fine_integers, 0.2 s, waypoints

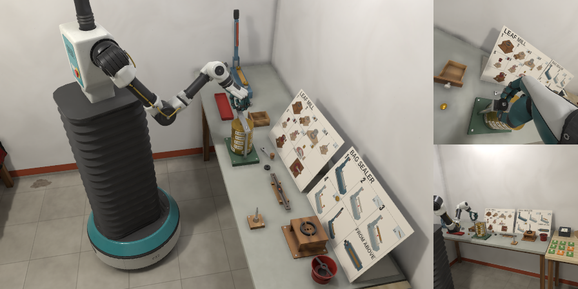R 519 -350 221, 0 -1 -100, 70 -71 1, 26, tips 15 24 124, 24 66 125, 6 65 126, -10 40 66, -22 39 60. Base. Camera -392 -1488 1215, 43 63 -65, 82 -57 0
51926,-35009,22095,28990,11890,-66,2612,1520,2412,12443,2384,6573,12540,648,6474,12602,-958,4004,6566,-2152,3885,5954,0,0,0

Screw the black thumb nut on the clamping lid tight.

51936,-34938,21997,29221,11393,58,1506,1621,3712,12143,2284,6072,12340,648,5774,12302,-958,4004,6465,-2152,3885,5854,18,4,0
